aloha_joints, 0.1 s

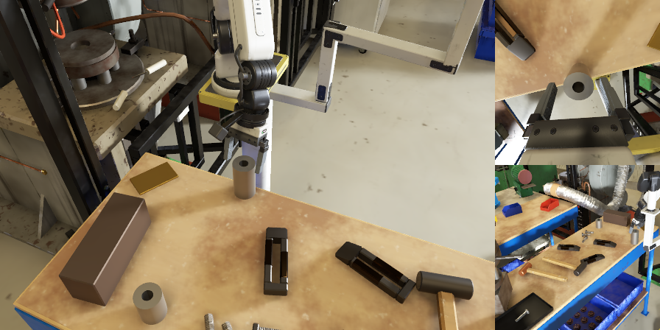R joints -35 2 143 -29 25 -111, 380 139 101, 30 -4 -95, -15 -99 0, 68. Camera 950 411 726, -64 -29 -71, -40 91 -2
[-0.603, 0.031, 2.498, -0.512, 0.434, -1.944, 0.99]

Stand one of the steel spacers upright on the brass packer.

[-0.603, 0.136, 2.512, -0.678, 0.334, -1.766, 0.99]
